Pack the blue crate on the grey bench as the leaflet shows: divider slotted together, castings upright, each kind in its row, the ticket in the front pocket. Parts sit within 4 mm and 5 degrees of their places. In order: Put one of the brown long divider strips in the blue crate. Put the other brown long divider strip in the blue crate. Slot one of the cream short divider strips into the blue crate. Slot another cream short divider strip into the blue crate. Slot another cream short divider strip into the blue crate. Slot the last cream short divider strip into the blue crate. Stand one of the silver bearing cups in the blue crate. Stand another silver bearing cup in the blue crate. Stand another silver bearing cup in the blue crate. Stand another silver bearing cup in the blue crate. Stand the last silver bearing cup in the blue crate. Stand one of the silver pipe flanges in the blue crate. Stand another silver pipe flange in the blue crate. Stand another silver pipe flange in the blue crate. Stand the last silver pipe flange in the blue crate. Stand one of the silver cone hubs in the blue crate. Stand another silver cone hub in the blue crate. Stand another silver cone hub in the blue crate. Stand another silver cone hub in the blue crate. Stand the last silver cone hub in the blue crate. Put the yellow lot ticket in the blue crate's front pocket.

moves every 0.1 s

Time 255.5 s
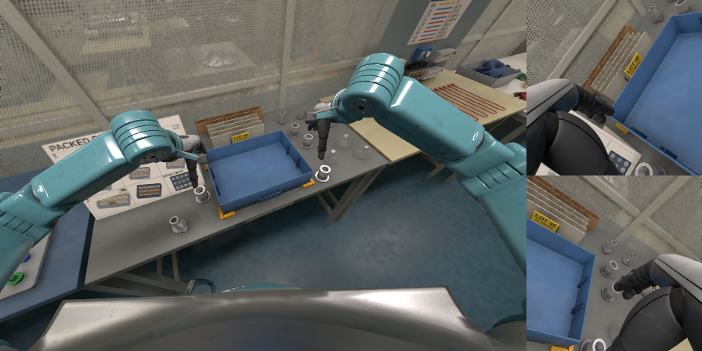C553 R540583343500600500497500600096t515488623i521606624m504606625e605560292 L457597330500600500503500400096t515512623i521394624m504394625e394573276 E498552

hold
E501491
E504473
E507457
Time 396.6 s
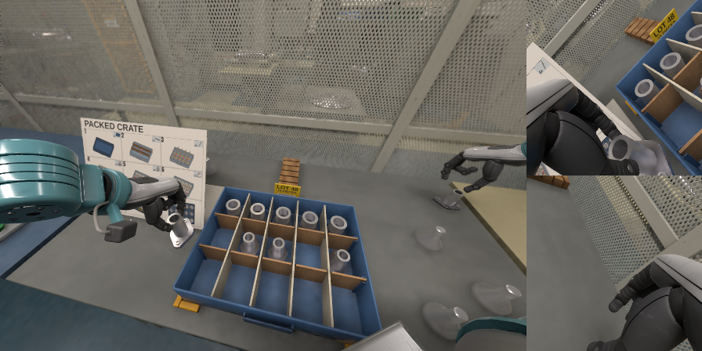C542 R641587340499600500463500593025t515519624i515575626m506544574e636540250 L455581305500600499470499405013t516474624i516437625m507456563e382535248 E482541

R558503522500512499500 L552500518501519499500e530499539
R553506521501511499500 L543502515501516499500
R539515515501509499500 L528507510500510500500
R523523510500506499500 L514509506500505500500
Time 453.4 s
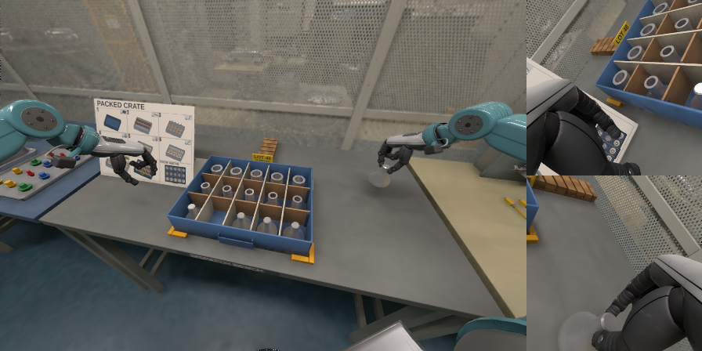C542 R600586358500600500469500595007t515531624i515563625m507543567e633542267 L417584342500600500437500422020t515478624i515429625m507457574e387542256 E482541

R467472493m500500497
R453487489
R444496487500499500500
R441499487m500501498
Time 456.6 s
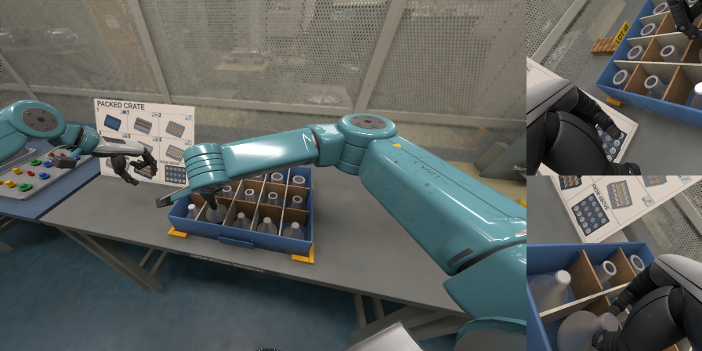C542 R468597329500600500468500595008t515531624i515563625m507544563e548544320 L417585342500600500437500422020t515478624i515429625m507457574e388543256 E482541

R500529500e498514499
R500524500e498510499
R500517500e499507499
R501509500
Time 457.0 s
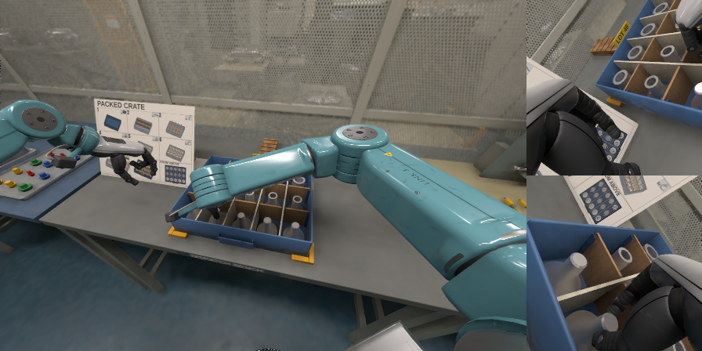C542 R468607329500600500468500595008t515531624i515563625m507544563e548550320 L417585343500600500437500422020t515478624i515429625m507457574e388543256 E482541

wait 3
Rt501506499i501495499
R500500500t500501500i500500501
Rt500499500i500501500
Rt500498500i500501500
Ri500501499
R500498500
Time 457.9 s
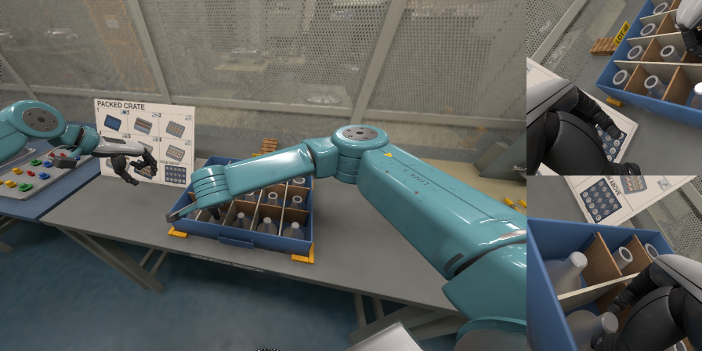C542 R468607329500600500468500595011t515529624i515565625m507544563e548550320 L417585343500600500437500422020t515478624i515429625m507457574e388543256 E482541

R500484500
R500469501
R503461507500501499500t500498500m500499503
R508461516500503499500m500499506
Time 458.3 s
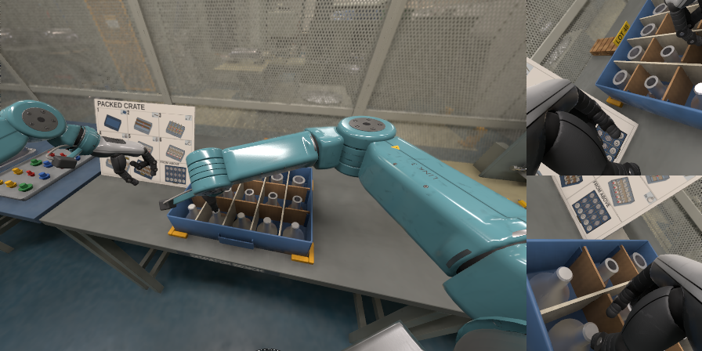C542 R468598330500600501468499595012t515528624i515566625m507544563e549544320 L417585343500600500437500422020t515478624i515429625m507457574e388543256 E482541

R516473532501507500500i500501501m499500507e514483502
R523488547501511500500m500500503e518491502
R527497555501512500500m500500502e518498502
R528499557501512500500m500500502e515500501
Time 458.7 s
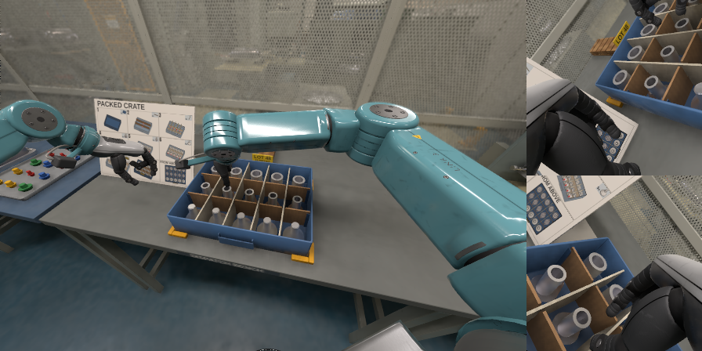C542 R476588345500600501480499598014t515527624i515567626m507544569e555540321 L417585342500600500437500422020t515478624i515429625m507457574e387543256 E482541

R528500558501513500500e511501500
R529499558502513500500m500500502e506501500
R529500558502512500500m500500502e502502500
R528501558502512500500m500500502e496502500
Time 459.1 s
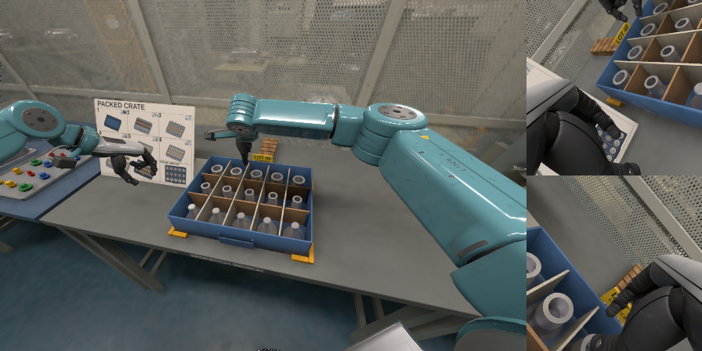C542 R490588374501600502501498600013t515527624i515567626m507543572e558540321 L417585343500600500437500422020t515478624i515429625m507457574e388543256 E482541

R527500556502512500500m500500502e488502500
R525500552502512500500e483502498
R520505540502509500500
R513509527502506500500
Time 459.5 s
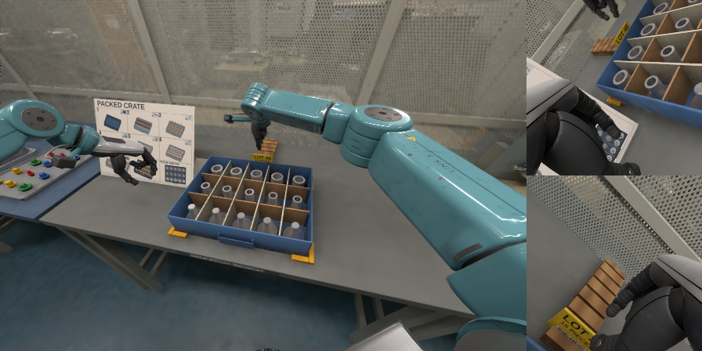C542 R501589395501600503517496598013t515527624i515567626m507543574e552541321 L417584342500600500437500422020t515478624i515429625m507457574e388542256 E482541

R505507514
hold
hold
hold
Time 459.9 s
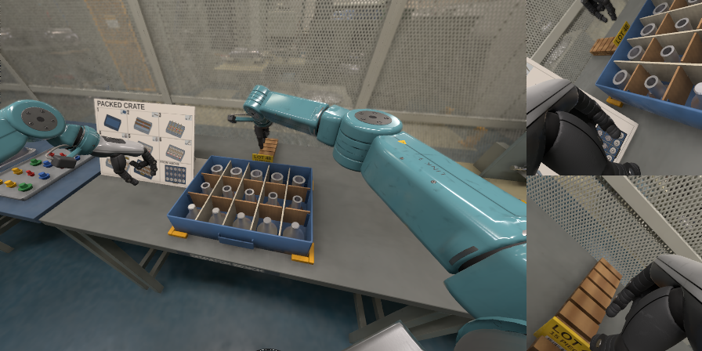C542 R502590399502600505520495598013t515527624i515567626m507543574e549542320 L417584342500600500437500422020t515478624i515429625m507457574e388542256 E482541

Ri500501500
Rt500495501i500506501m499500505
Rt499484502i500519502m498505523
Rt500471501i503528501m497528544
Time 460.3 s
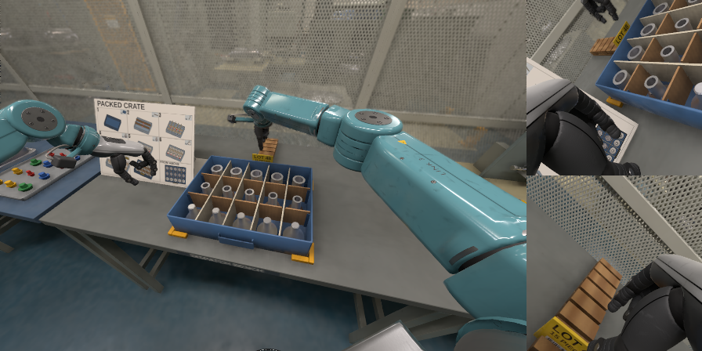C542 R502590399502600505520495598031t515517626i516581628m504544589e549542320 L417584342500600500437500422020t515478624i515429625m507457574e388542256 E482541

Rt500468498i506529497m501552543
Rt501476497i505519497m502552526
Rt500488497i505509497m501537507
Rm501518500
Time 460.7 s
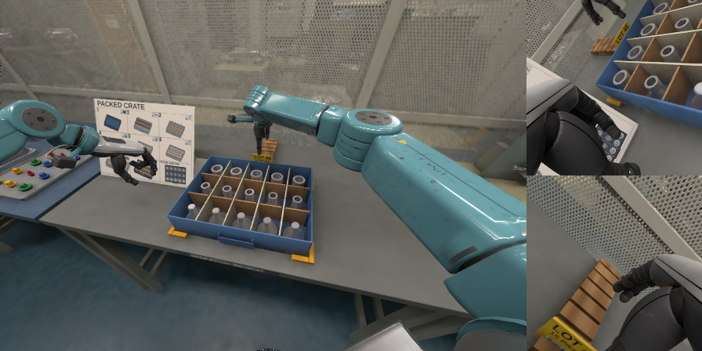C542 R502591399502600505520495598096t515489623i522603625m506599626e549542320 L417584342500600500437500422020t515478624i515429625m507457574e388542256 E482541

hold
hold
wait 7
R501502500t500508501i500492501m500496500
R501505500500500501500t500514501i500486501m500490500
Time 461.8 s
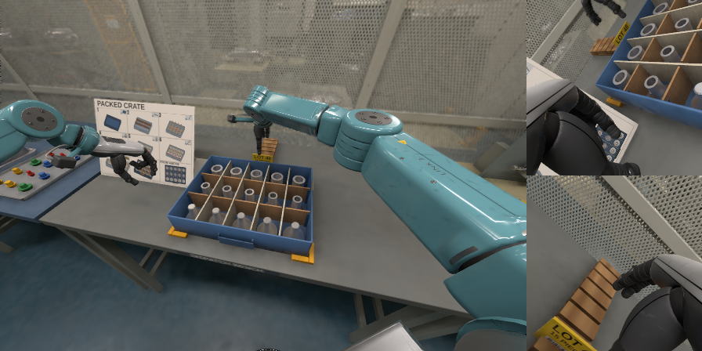C542 R502591399502600505520495598096t515490623i523603624m507606625e549543320 L417584342500600500437500422020t515478624i515429625m507457574e388542256 E482541

R501511500t500516501i500484501m500487500
R501515500t500513500i500486500m500487500
R500512500t500513500i500487500m500487500
R500504500t500514500i500487500m500488500
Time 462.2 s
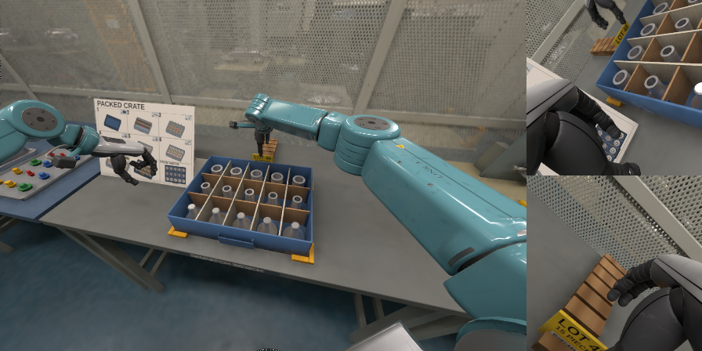C542 R503596399501600505520495598063t515508624i523583625m506589625e550545320 L417584342500600500437500422020t515478624i515429625m507457574e388542256 E482541

Rt500513500i500488500m500488500
Rt500511500i500488500m500488500
Rt500509500i500489500m500488500
Rt500509500i500490500m500488500
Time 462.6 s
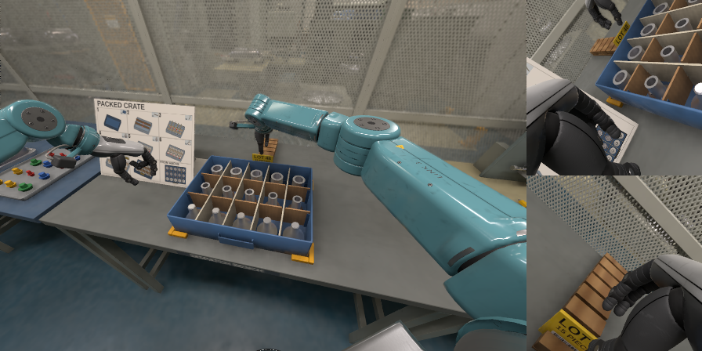C542 R503596399501600505520495598033t515523624i523568625m506574625e550545320 L417584342500600500437500422020t515478624i515429625m507457574e388542256 E482541

Rt500509500i500496500m500489500
Rt500503500i500497500m500495500
Rt500503500m500496500
Rt500503499i500497499m500499499
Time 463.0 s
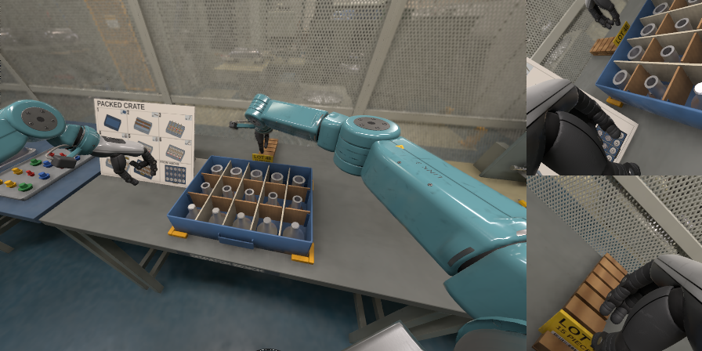C542 R503596399501600505520495598019t515529624i523563625m506564625e550545320 L417584342500600500437500422020t515478624i515429625m507457574e388542256 E482541

Rt500499500i501500500m500499500
R500501500t501504499i500498500m500498500
R500509500t500500501i500501501m500500501
R499519501t500503500i500499500m500499500
R499521501t500499500i500501500
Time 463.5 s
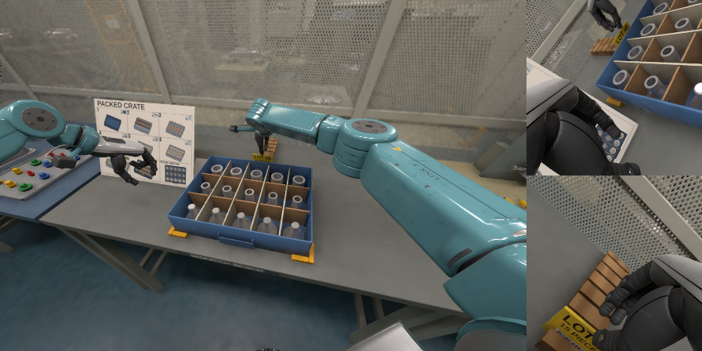C542 R502600399501600505520495598015t515532624i524562625m506562625e549547320 L417584342500600500437500422020t515478624i515429625m507457574e387543256 E482541

R500517501
R501510500
hold
hold
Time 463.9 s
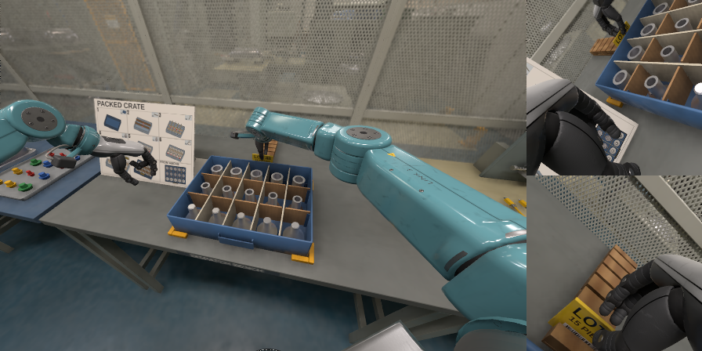C542 R502604399501600505520495598016t515531624i524562625m506562625e549550320 L417584342500600500437500422020t515478624i515429625m507457574e388542256 E482541

Rt500501500i500498500m500498500
Rt500504500i500495500m500495500
hold
Rt500504500i500495500m500495500
Rt500503500i500495500m500495500
